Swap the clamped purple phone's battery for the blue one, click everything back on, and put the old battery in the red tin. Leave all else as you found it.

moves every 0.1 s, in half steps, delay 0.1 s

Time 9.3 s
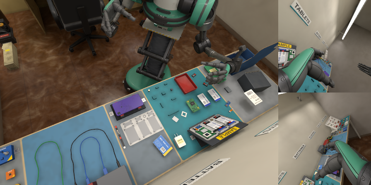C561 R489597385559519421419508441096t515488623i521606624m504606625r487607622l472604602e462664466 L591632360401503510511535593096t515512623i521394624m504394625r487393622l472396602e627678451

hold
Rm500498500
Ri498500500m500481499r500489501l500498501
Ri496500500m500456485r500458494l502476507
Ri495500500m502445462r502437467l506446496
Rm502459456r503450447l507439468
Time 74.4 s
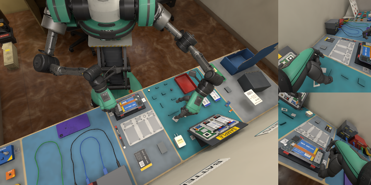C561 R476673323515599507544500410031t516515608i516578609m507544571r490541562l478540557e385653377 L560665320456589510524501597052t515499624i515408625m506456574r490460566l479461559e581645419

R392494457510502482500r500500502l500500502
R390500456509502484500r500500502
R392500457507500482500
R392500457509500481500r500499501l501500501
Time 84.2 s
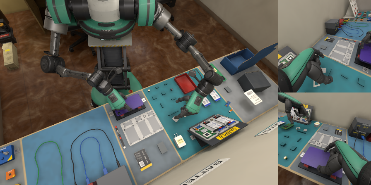C561 R497675331542588522545501411037t516511625i515582625m506545563r489543556l478542551e394659380 L560665321456589510524501597052t515499624i515408625m506456574r490460566l479461559e581645419

R499514502
R497520500
R497526500
R499530502
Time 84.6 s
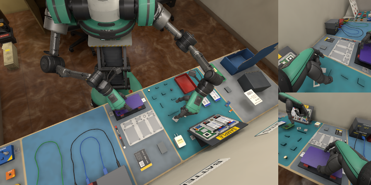C561 R497675331542588522546500411037t518511625i516582625m506545563r489543556l478542551e394659380 L560665321456589510524501597052t515499624i515408625m506456574r490460566l479461559e581645419

R499532502
R499532502503500503500
R500530503
R500520503
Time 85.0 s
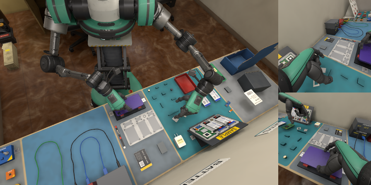C561 R497676331544587522547499411037t519511624i517582625m506545563r489543556l478542551e393660381 L560665321456589510524501597052t515499624i515408625m506456574r490460566l479461559e581645419

R503510503
R503502503
R503494503
R502494501
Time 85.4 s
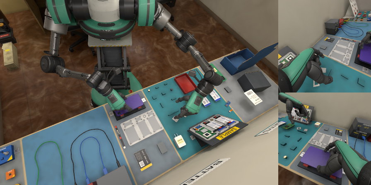C561 R497675331543588522546500411037t517511624i516582625m506545563r489543556l478542551e394660380 L560665321456589510524501597052t515499624i515408625m506456574r490460566l479461559e581645419

hold
hold
Rt499514499i501485499m500500501r500500501l500499501 L497476500500494500500t500502500i500497500
Rt499506500i501493500m500499505r501498503l500500503 L491456492501490498500
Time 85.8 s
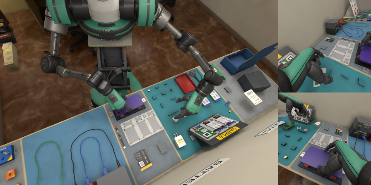C561 R497675332542588523546501411037t516512624i515583625m506545563r489543556l478542551e394659380 L560665320456589510523501597052t515499624i515408625m506456574r490460566l479461559e581644419

R500494500t499497500i500503500m500501507r501497508l501498506 L470454464500484497500
R500490500t499494500i500506500m500499509r500498505 L448464434500478497500
R498484499t499493500i500507500m500499507 L434480417501474498500
R497482500t500495500i500504500r500500502l500500502 L432490410501474498500
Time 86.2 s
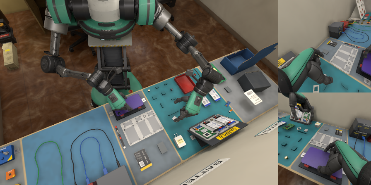C561 R498674332542588523546501411042t515508625i515586626m506544571r490540562l479540556e394659379 L553656311457590504510500599055t515501624i515405625m506456574r490460566l479461559e578643409

R492472501t500499500r500500502l500500502 L429498410498474499500
R479460500r500500502 L429500410498474499500
R444458497499500502500r500500502 L431500412500474497500
R410464494497500503500r500500502l500499501 L431500412500474497500
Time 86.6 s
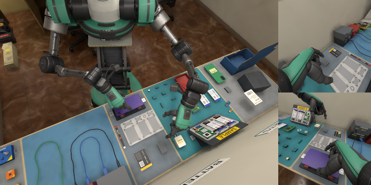C561 R494667331542588523546501411046t515505625i515589626m506543574r490540564l478540558e391656378 L538656292458591497492499600055t515501624i515405625m506456574r490460566l479461559e566642394

R392472494499502504500 L429502410500474497500
R389476494499502504500e417476526 L429508410500474497500
R390480493l501500501e417474532 L436528418498474496500
R390482493497500503500 L445554429498474496500
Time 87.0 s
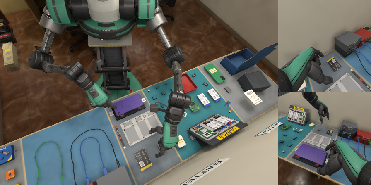C561 R472661330540589520545501411045t515506625i515589626m506543574r490540566l478539559e374652384 L524657273461591490474499597055t515501624i515405625m506456574r490460566l479461559e551638380

R393482492497502503500 L464582453500474497500
R399482492 L481594479498476499500
R425486496500500503500 L495580493498484499500
R454490498 L500552500500490500500
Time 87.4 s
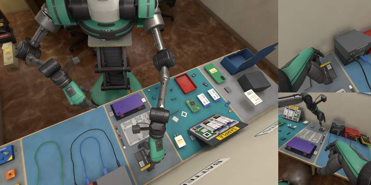C561 R450658328539590519544500410045t515506625i515589626m506543574r490540566l479539560e360647392 L517673264465592484458500591055t515501624i515405625m506456574r490460566l479461559e542641378

R482496500 L502524501
hold
R500500500
hold
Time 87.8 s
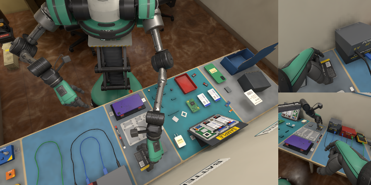C561 R446657328537591519544501410045t515506625i515589626m506543574r490540566l479539560e359646393 L517677264465592483456500590055t515501624i515405625m506456574r490460566l479461559e542642378

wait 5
L503510500
L504522501498500499500
L503528500
L502528501
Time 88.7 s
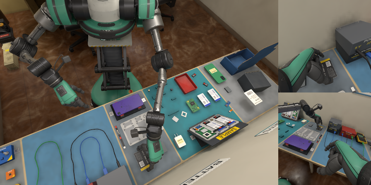C561 R446657328537591519544501410045t515506625i515589626m506543574r490540566l479539560e359646393 L518679264465592482456501590055t515501624i515405625m506456574r490460566l479461559e541643378

L500520500
L502512501
L500504500
hold
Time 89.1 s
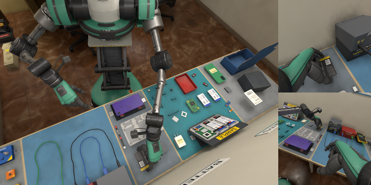C561 R446657328537591519544501410045t515506625i515589626m506543574r490540566l479539560e359646393 L518684264466592482456501590055t515501624i515405625m506456574r490460566l479461559e541644379

hold
Lt500498500i500506500
Li500512500
Li500512500
Lt500490501i500506501m500500499r500500499
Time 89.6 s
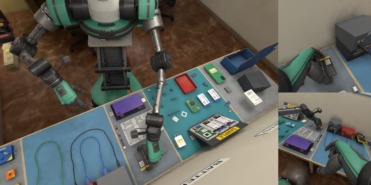C561 R446657328537591519544501410045t515506625i515589626m506543574r490540566l479539560e359646393 L518684264466592482456501590050t515500624i515413625m506456574r490460566l479461559e541644379

Lm500500498r500500498l500500499
Lt500487500i500505500m500500497r500500497l500499498
Lt500489500i501507500m500500497
Lt499490500i501508500m500500497r500499498l501499498
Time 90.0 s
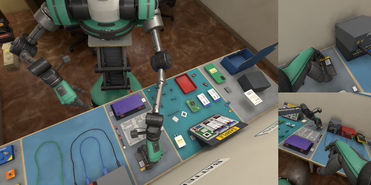C561 R446657328537591519544501410045t515506625i515589626m506543574r490540566l479539560e359646393 L518684264465592482456501590042t516492625i515414626m506456571r490460563l478460557e541644379

Lt499490500i501509500r500499498l501500498
Lt499489500i500511500m500500498r500499498
L500500500t499487499i500512499r500500498l500500498
L500496500t500486499i501513499m500500498
L500488500t500485499i501514499
L500478500t500484499i501516499r500499499
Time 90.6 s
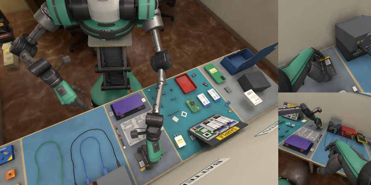C561 R446657328537591519544501410045t515506625i515589626m506543574r490540566l479539560e359646393 L518683264466592482456501590042t516492625i515414626m506456568r490459561l479460555e541644379

L500470500t500483499i501517499m500500499l500500499
L502466501t500481498i501518498m500500499r499499498
L502474501t500480498i501519498m500500498l500499499
L500486500t501479498i502521498
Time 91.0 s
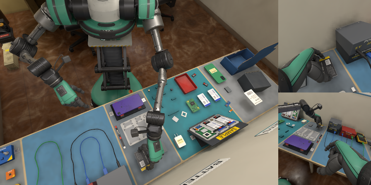C561 R446657328537591519544501410045t515506625i515589626m506543574r490540566l479539560e359646393 L518677264466592482455501590042t516492625i515414626m506456567r490458559l478460554e542643378

Lt501478498i502522498r500500499l500499499
Lt501476497i502523497m500499499
L499500502
L502490507t501474497i501525497r500499499l501500499
L508476515t501473496i501527496m500500499e523498507
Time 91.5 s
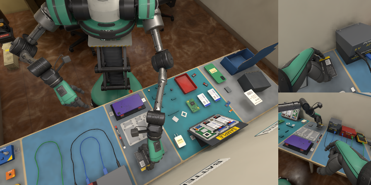C561 R446657328537591519544501410045t515506625i515589626m506543574r490540566l479539560e359646393 L518677264466592482456501590042t515492625i516414626m506455565r490458558l478459553e542642378

L524470534t502471496i502528496r500499498
L542476562
L554488584
L559494591
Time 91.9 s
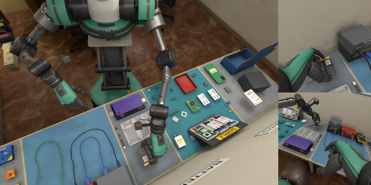C561 R446657328538591519544501410045t515506625i515589626m506543574r490540566l479539560e359646393 L524672273466592482455501589042t515492625i516414626m506455564r490457556l479459552e555647387

L558496592500500503500
L558498592m500500499l500499499
L558500592e573502587
L559500591e571490590
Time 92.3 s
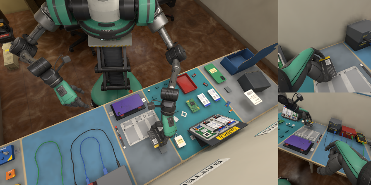C561 R446657328538591519544501410045t515506625i515589626m506543574r490540566l479539560e359646393 L536671292465592481455501589042t515492625i516414626m506455563r490457556l478458551e570650405

L559500591e565480593
L559498591e562468596
L559498591499500502500
L559500591
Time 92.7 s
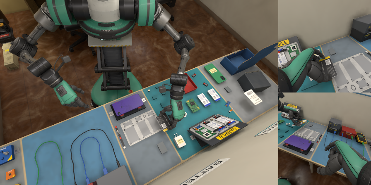C561 R446657328538591519544501410045t515506625i515589626m506543574r490540566l479539560e359646393 L549671311465592481455501589042t515492625i516414626m506455563r490457556l478458551e583644425

L548498579
L535498557502502501500
L526498541e527416542
L521498534e518430534
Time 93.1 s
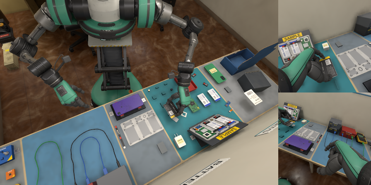C561 R446657328538591519544501410045t515506625i515589626m506543574r490540566l479539560e359646393 L558671326464591480455501589042t515492625i516414626m506455563r490457556l478458551e591628440

L518498531e504478535
L523498541e487542552
L542500565e469580579
L557500584e455586596
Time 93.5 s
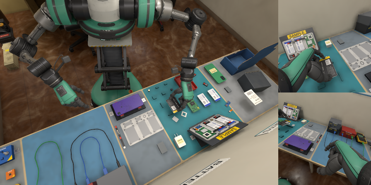C561 R446657328538591519544501410045t515506625i515589626m506543574r490540566l479539560e359646393 L561671332464591481455501589042t515492625i516414626m506455563r490457556l478458551e591628446

L564500592500500500500e446570596
L561498592e446548588
L559500591500500500500e446534581
L558500589e447526571
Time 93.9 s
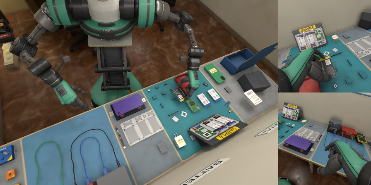C561 R446657328538591519544501410045t515506625i515589626m506543574r490540566l479539560e359646393 L575671353463591480455501589042t515492625i516414626m506455563r490457556l478458551e578644470

L555500587e449520562
L548500576e457512547
L534500553
L518500528500500503500
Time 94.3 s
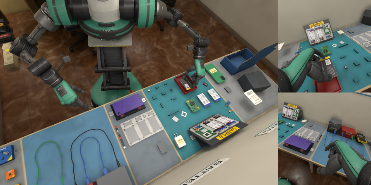C561 R446657328538591519544501410045t515506625i515589626m506543574r490540566l479539560e359646393 L585671368463591480455501589042t515492625i516414626m506455563r490457556l478458551e570647479

L508500509
hold
hold
hold
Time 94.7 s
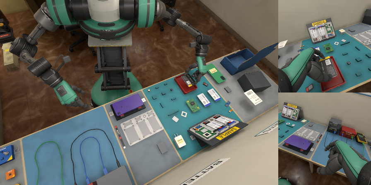C561 R446657328537591519544501410045t515506625i515589626m506543574r490540566l479539560e359646393 L587671372462590480455501589042t515492625i516414626m506455563r490457556l478458551e568647481

hold
L493514502
L490530502501500498500
L493540502
L496542502
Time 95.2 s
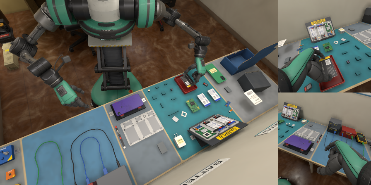C561 R446657328537591519544501410045t515506625i515589626m506543574r490540566l479539560e359646393 L586675372463591480455501589042t515492625i516414626m506455563r490457556l478458551e567648482

L499536502
L500528500
L500518500
L502510501
